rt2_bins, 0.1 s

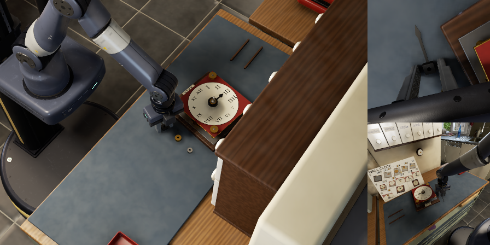R 476 78 25, 0 0 -100, 41 91 0, 31. Base. Camera 991 -561 1478, -28 41 -87, 81 59 1

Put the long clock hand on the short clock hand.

0 128 128 128 128 128 128 221 128 128 128
